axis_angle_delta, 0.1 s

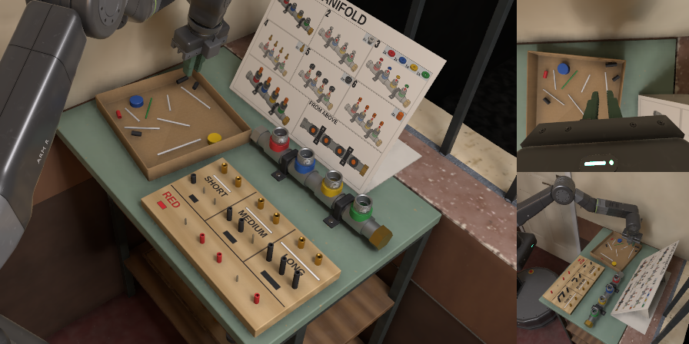R 808 133 94, 8 27 -96, 95 -31 -1, 15. Base. Camera -67 -443 855, 63 29 -72, 47 -88 7

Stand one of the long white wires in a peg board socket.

position: 0.8 0.2 -2.9; rotation: 0.92 -0.37 0.10 7.5
base: 0.0 0.0 0.0
